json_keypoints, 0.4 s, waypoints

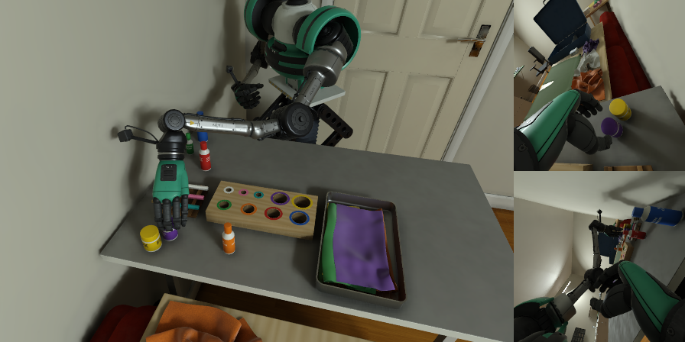R 215 53 166, -39 78 48, 85 51 -14, 18, tips 15 30 125, 21 63 125, 4 63 125, -13 63 121, -28 66 110. L 642 444 77, 6 -2 -100, -34 -94 0, 51, tips 15 -14 124, 21 -80 126, 4 -80 125, -13 -81 122, -27 -83 110. Base. Camera 685 1016 630, -35 -71 -61, -90 43 1
{"right": {"points": [262.7, -40.5, 107.7, 199.3, 43.7, 168.1, 231.5, 63.2, 162.9], "thumb": [15.0, 30.1, 124.6], "index": [20.9, 63.4, 125.0], "middle": [4.2, 62.8, 125.2], "ring": [-12.6, 63.3, 121.3], "little": [-27.6, 65.9, 109.5]}, "left": {"points": [634.5, 446.8, 196.5, 630.2, 411.3, 76.7, 654.4, 477.6, 76.9], "thumb": [15.2, -13.9, 124.1], "index": [20.9, -79.6, 125.5], "middle": [3.9, -79.6, 125.2], "ring": [-12.7, -80.9, 121.6], "little": [-27.4, -82.6, 109.6]}, "base": [0.0, 0.0, 0.000]}

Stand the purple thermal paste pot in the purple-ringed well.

{"right": {"points": [262.5, -40.6, 107.7, 199.1, 43.7, 168.0, 231.4, 63.1, 162.8], "thumb": [15.0, 30.2, 124.6], "index": [21.3, 63.8, 125.1], "ring": [-12.6, 62.7, 121.3], "little": [-28.0, 65.1, 109.5]}, "left": {"points": [636.8, 441.7, 191.4, 635.0, 405.7, 71.6, 654.5, 474.2, 71.8], "thumb": [15.4, -13.6, 124.1], "index": [21.2, -79.9, 125.5], "middle": [3.9, -79.7, 125.2], "ring": [-12.7, -80.7, 121.6], "little": [-27.4, -83.0, 109.5]}}
